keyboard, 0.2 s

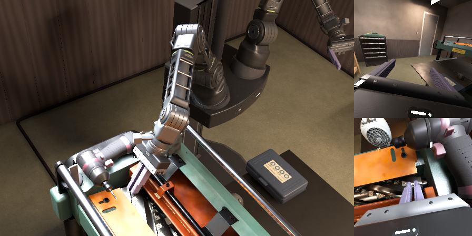R -51 1159 898, -41 86 -30, -59 0 81, 9. L 801 1142 1567, 17 14 -98, -98 15 -15, 110. Camera 1269, 5 69 72, 100 -7 0

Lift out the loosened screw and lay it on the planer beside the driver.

R> s1 x3
